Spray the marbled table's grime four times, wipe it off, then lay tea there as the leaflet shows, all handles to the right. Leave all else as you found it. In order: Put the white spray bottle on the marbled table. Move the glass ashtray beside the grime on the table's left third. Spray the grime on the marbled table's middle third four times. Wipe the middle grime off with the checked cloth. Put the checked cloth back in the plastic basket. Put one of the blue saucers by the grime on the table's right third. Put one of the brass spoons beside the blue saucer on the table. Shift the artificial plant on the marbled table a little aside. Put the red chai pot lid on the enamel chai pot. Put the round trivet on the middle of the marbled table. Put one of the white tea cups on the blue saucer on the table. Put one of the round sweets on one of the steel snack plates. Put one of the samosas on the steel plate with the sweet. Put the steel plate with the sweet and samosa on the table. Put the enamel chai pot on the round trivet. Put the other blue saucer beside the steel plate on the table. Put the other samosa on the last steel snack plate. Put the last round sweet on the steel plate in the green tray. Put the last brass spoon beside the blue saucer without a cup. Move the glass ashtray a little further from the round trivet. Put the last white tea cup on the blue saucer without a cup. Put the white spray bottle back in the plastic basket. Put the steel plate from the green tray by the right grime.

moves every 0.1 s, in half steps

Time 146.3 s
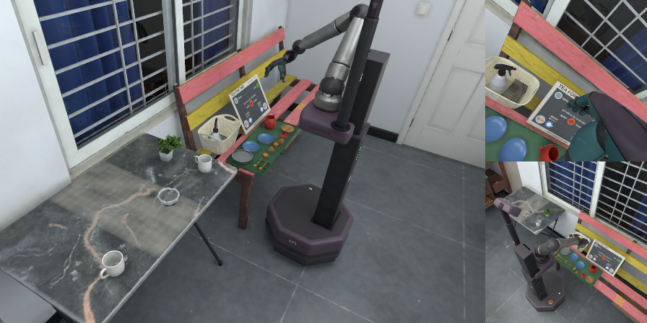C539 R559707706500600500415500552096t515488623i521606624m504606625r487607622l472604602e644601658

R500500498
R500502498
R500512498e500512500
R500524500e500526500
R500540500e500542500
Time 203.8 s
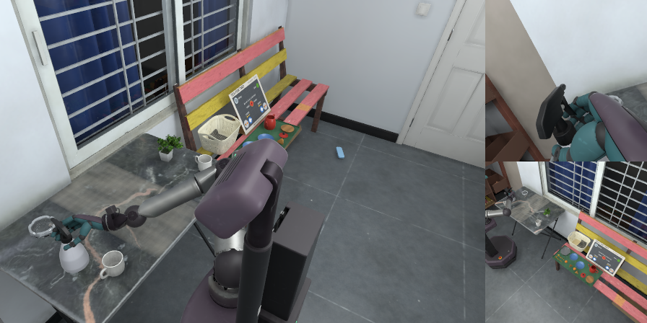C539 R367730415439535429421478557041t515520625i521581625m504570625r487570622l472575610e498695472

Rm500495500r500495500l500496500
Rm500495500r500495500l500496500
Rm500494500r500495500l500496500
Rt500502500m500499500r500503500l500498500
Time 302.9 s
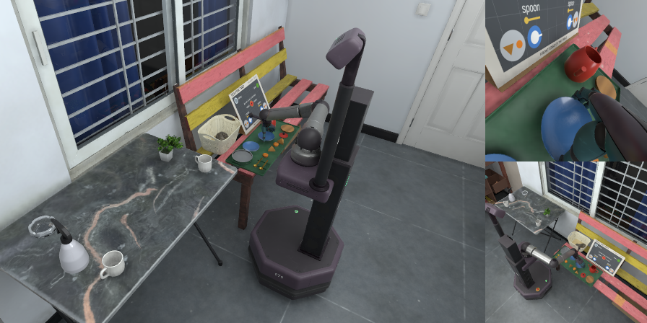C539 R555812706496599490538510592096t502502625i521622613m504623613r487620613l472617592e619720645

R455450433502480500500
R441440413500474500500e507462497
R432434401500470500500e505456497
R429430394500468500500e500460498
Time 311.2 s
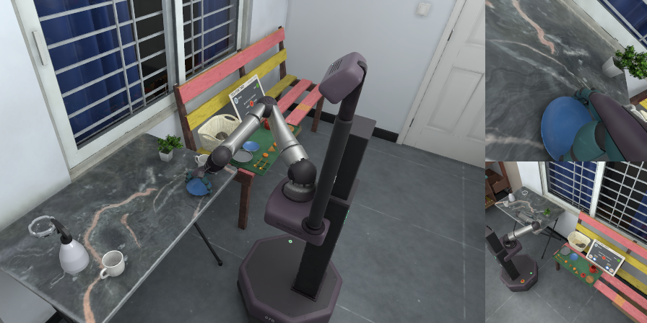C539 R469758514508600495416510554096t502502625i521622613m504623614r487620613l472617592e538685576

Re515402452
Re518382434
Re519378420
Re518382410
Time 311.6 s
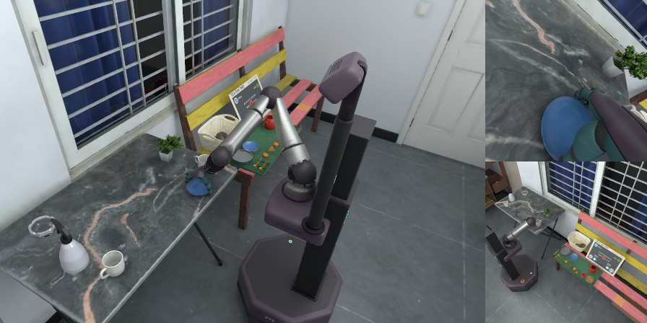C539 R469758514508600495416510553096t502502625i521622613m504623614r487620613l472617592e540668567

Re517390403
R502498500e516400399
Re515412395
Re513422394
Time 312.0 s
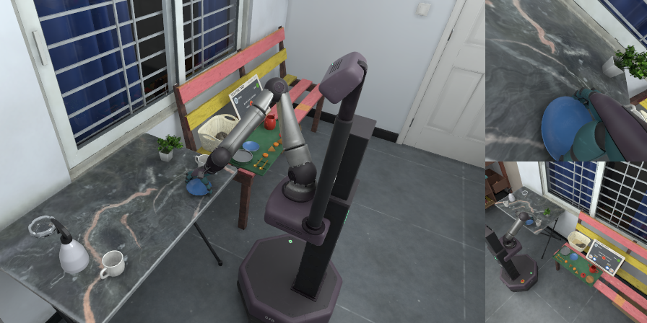C539 R469758514508600495416510553096t502502625i521622613m504623613r487620613l472617592e543652552

Re510434396
Re508444399
Re507452403
Re506462407
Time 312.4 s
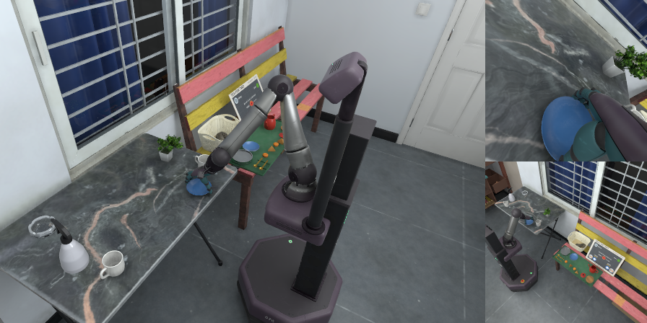C539 R469758514509599495416510553096t502502625i521622613m504623614r487620613l472617592e544642536

Re505468413
Re505474421
Re504480427
Re503484431
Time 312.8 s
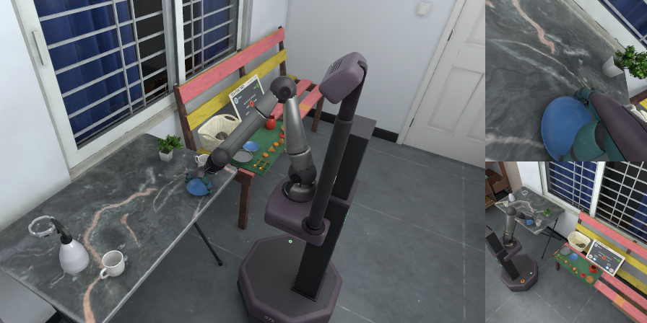C539 R469758514508599495416510553096t502502625i521622613m504623614r487620613l472617592e545637523

Re502488435
Re501490439
Re500492443
Re499494447
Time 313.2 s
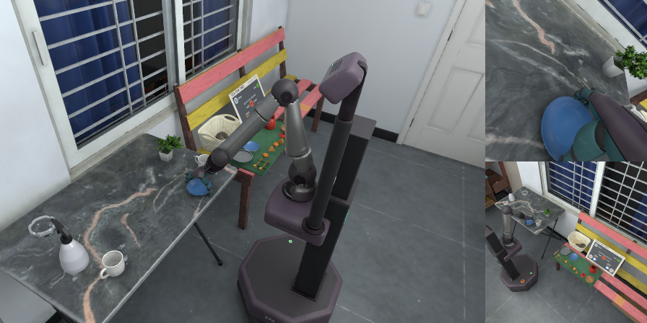C539 R469758514508600495416510554096t502502625i521622613m504623614r487620613l472617592e545636514

hold
hold
hold
R502498500
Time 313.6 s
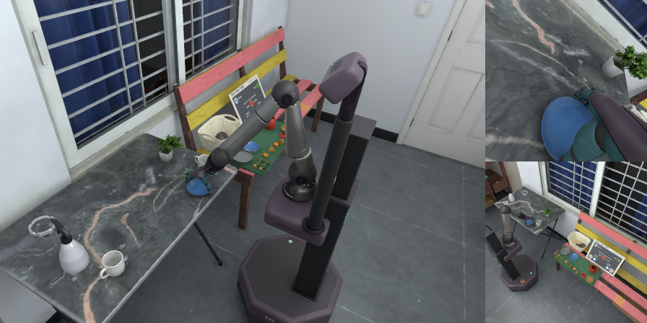C539 R469758514508600495416510554096t502502625i521622613m504623614r487620613l472617592e545635509

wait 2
Rt501505501i500497502
R502494500t500502500i500499500m500499500
R502470500t500499500i500501499m500501499r500501499l500501499
R502440500t500497499i500503497m500503497r500503497l499503497
R502402502t500495499i500505497m500505496r500506496l499505495
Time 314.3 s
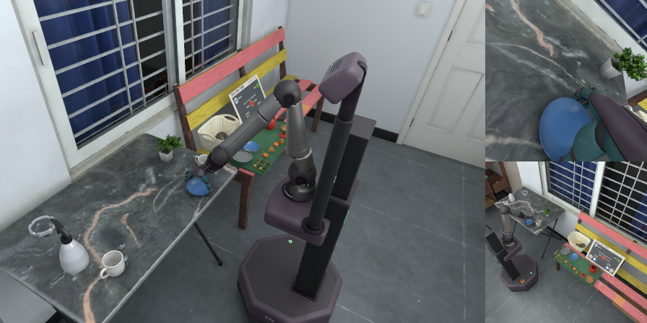C539 R469755514508600495416510554096t502501625i521623612m504624612r487621612l472618591e548634509

R502376502t502484495i500505496m500506496r500508494l498506493
R503360505t506473489i500504497r500503498l499503497
R505358513500498500500t508475489i500501499m500500501r500499500l500499502
R506378546502496502500t507483492i500497503m500496504
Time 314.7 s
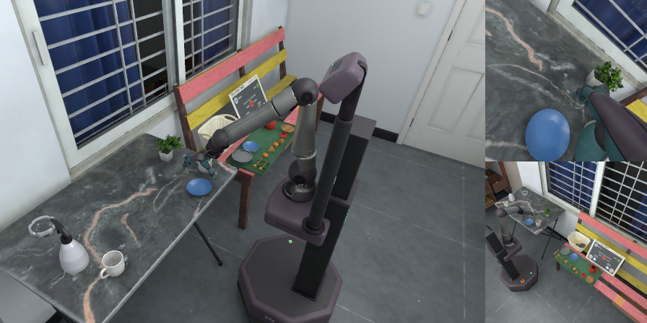C539 R469737515508600495416509554096t506482618i521628608m504629609r487627608l470622587e563631507

R509408582t507493496i500496504m500495504
R511452617
R511490636502498502500t503499499
R514518644t501499500
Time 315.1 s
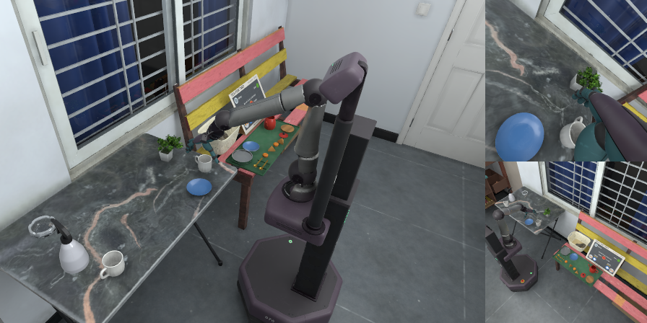C539 R470724527507600496415508553096t514470612i521624612m504625613r487625609l470620589e570630506

R517536645502498502500m500500501
R526546643502498502500
R535552639
R546554635503498503500
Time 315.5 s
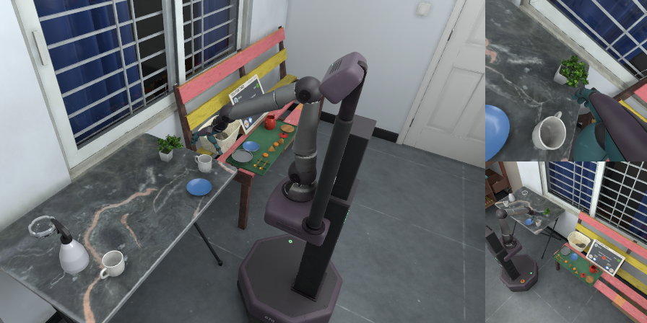C539 R473730552506600496415507551096t515469612i521624612m504625614r487625609l470620589e564631511

R557556631
R569556626
R576556621
R583556614502498502500
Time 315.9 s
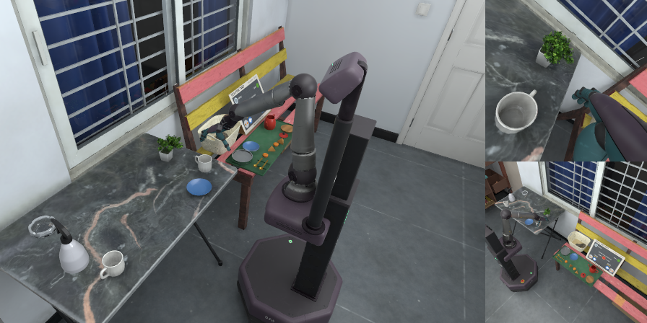C539 R482739572505600497414506551096t515469612i521624612m504624614r487625609l470620589e562633521

R589556609
R596556605502498502500
R601556602
R603556598503498503500
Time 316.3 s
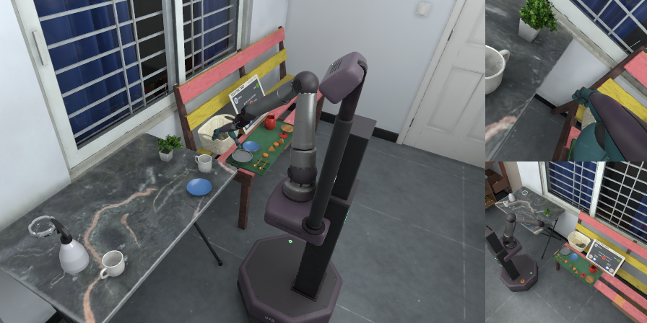C539 R495747587504600497414505550096t515469612i521624612m504624614r487625609l470620589e568636535

R604556594
R606554595
R606554595502500502500
R606554595
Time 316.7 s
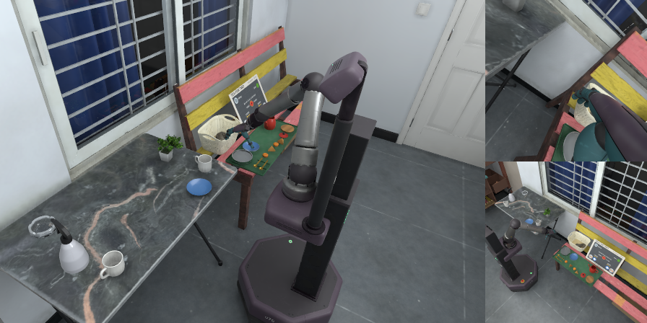C539 R513757604503600498413504549096t515469612i521624612m504624614r487625609l470620589e580643549

R607556593502498502500
R605558591
R605560591502498502500
R603564590
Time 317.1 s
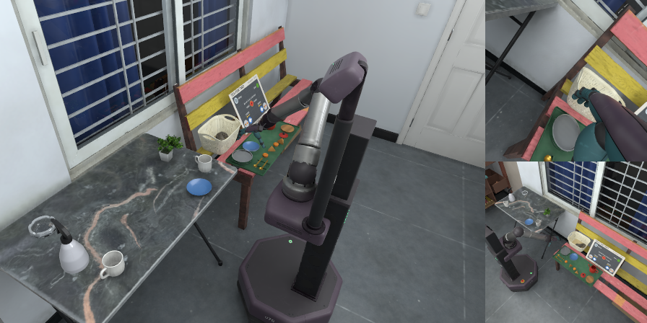C539 R529767619502600499413502549096t515469612i521624612m504624614r487625609l470620589e593653559

R600570587502498502500
R596580584
R589590579
R579604568502498502500
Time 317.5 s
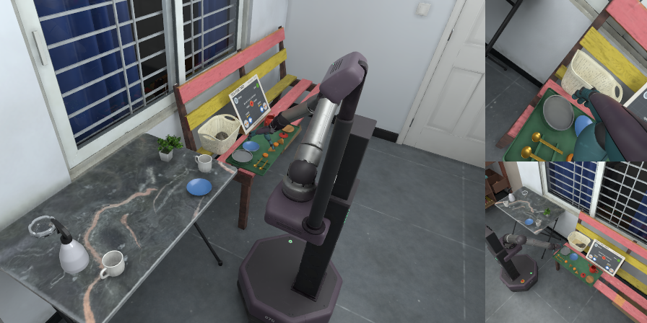C539 R543777631501600499412501548096t515469612i521624612m504624614r487625609l470620589e604667568

R568612556
R547608539
R528592522
R512560509
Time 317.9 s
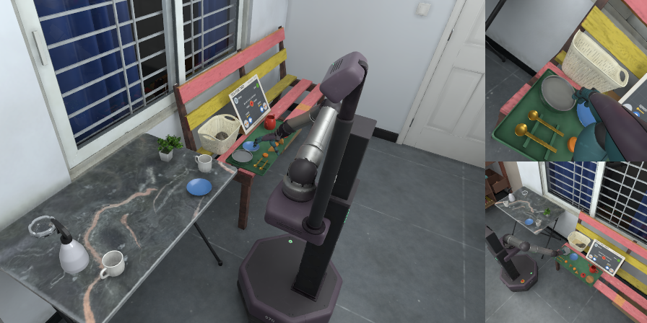C539 R553795641500600499412500547096t515469612i521624612m504624614r487625609l470620589e610683575

hold
R502512498502500500500
hold
R498500498502500500500
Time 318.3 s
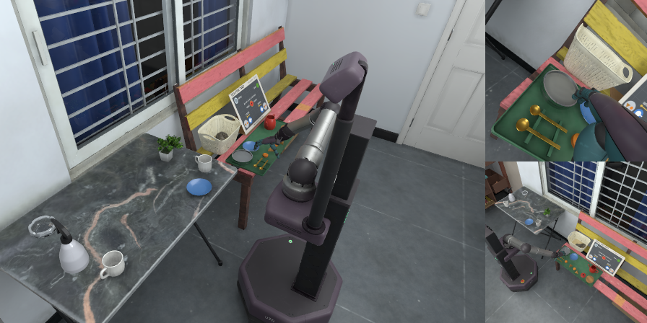C539 R554800641500600500412500547096t515469612i521624612m504624614r487625609l470620589e611687576

hold
hold
hold
Rt500502502i501497503m500499501r500498501
